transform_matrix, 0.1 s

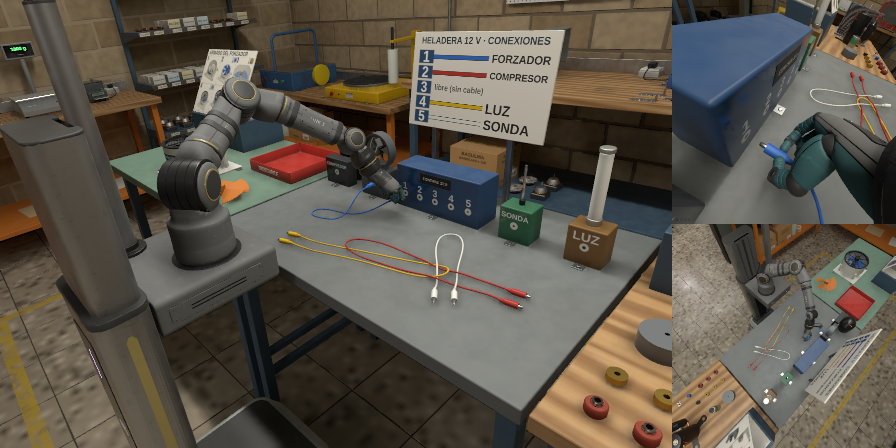R 603 -73 38, 41 17 -90, -5 -98 -21, 3, tips 15 27 90, 16 47 92, 6 38 53. Base. Camera -281 -838 573, 58 68 -46, 73 -68 -9
matrix: 0.912 -0.055 0.406 0.603 -0.134 -0.976 0.169 -0.073 0.388 -0.209 -0.898 0.038; gripper: 0.003; thumb: 0.015 0.027 0.090; index: 0.016 0.047 0.092; middle: 0.006 0.038 0.053
base: 0.000 0.000 0.000

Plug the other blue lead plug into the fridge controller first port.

matrix: 0.915 -0.029 0.402 0.608 -0.110 -0.978 0.179 -0.074 0.388 -0.208 -0.898 0.037; gripper: 0.000; thumb: 0.015 0.031 0.088; index: 0.016 0.043 0.090
